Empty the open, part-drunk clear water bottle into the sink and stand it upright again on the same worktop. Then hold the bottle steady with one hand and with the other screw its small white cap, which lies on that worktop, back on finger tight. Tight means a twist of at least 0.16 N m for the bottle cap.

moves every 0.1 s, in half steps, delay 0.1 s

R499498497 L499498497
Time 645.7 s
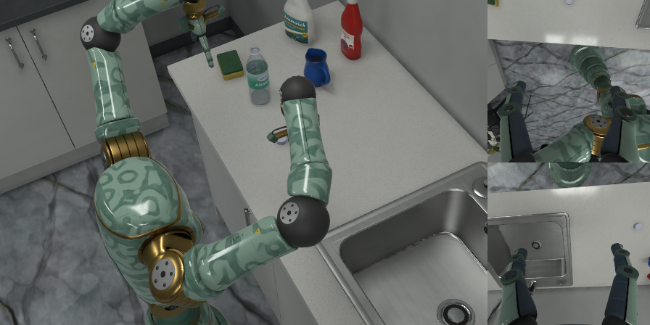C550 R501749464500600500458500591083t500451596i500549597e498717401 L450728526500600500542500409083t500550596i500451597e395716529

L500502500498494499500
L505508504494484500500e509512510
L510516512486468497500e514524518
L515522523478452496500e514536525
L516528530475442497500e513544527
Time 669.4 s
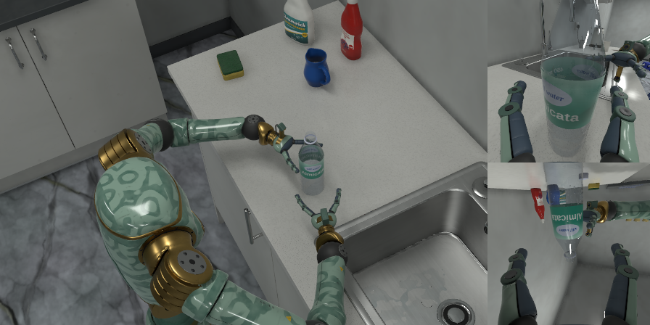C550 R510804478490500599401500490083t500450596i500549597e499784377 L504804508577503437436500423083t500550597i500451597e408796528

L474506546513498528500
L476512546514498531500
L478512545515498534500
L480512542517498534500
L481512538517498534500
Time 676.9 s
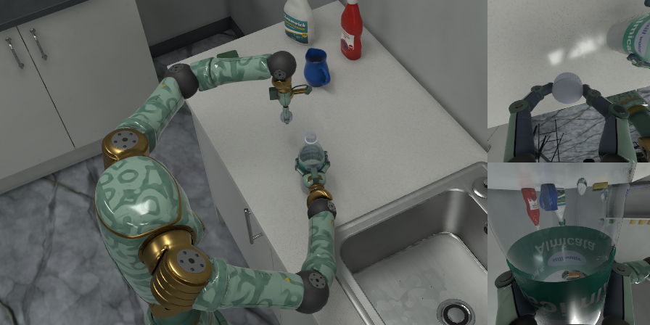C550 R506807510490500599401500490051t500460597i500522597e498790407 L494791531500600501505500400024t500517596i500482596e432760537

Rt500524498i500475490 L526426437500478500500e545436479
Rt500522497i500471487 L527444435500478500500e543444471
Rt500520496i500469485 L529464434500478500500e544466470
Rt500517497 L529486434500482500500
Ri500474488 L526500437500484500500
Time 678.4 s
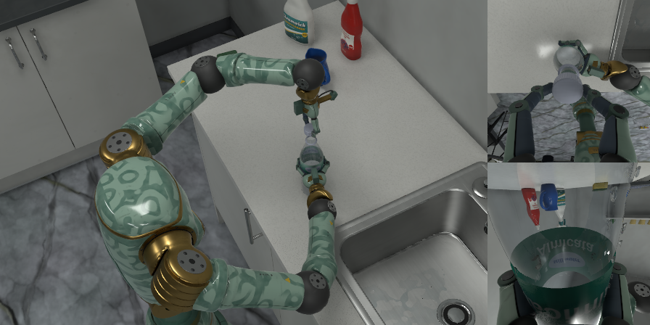C550 R507807510490500599401500490031t500473595i500515596e498790407 L507775504500600501535501406024t500517596i500482596e450747526

L497512497
L497512497
L496512499
L498512499
L499510497
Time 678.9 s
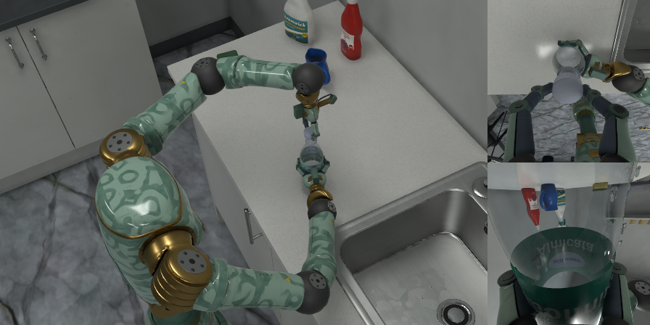C550 R507807510490500599401500490031t500473595i500515596e498790407 L507778504500600501535501406024t500517596i500482596e450749526

L499508497
hold
L498506499
Lt500483493
hold
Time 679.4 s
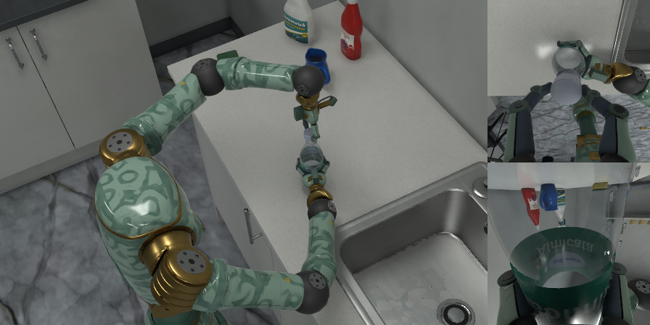C550 R507807510490500599401500490031t500473595i500515596e498790407 L507779504500600500535500406024t500515595i500481597e450749526

hold
L498502499
L498496499
L499488497
L497480497
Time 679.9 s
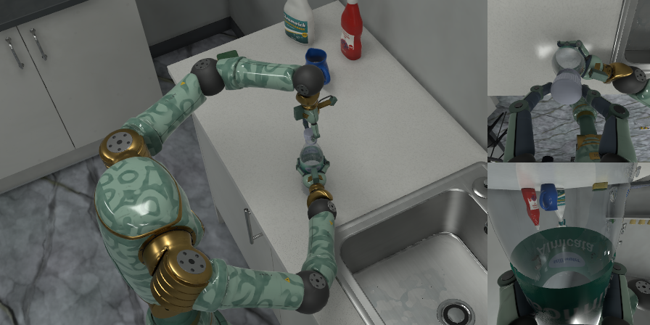C550 R507807510490500599401500490031t500473595i500515596e498790407 L507779504500600500535500406024t500516595i500481597e450749526

L497476497t500482493i500530484
L499478497
hold
hold
L496498499t500481492i500528486
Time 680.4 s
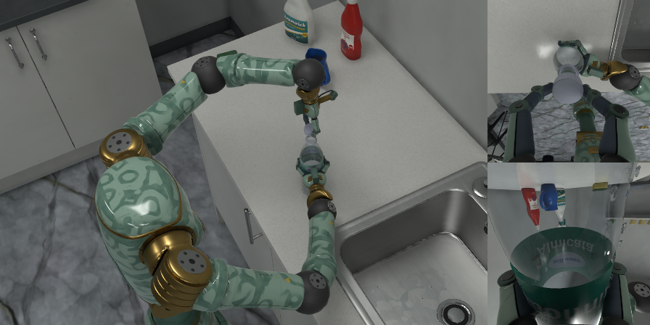C550 R507807510490500599401500490031t500473595i500515596e498790407 L508775504500600501535501406024t500517596i500482596e450747526

hold
hold
L498502499
L497506497
L497508497
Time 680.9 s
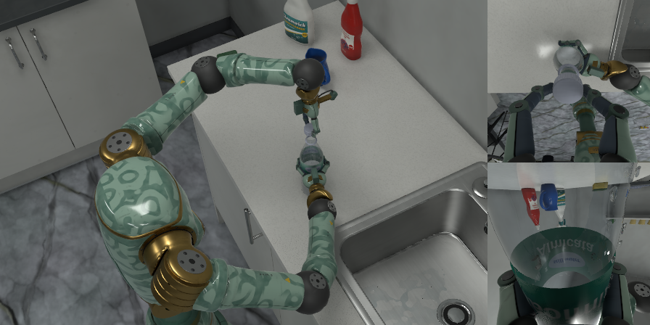C550 R507807510490500599401500490031t500473595i500515596e498790407 L508775504500600501535501406024t500517596i500482596e450747526

L497510497
L497512497
L496512499
L496512499
L498510499
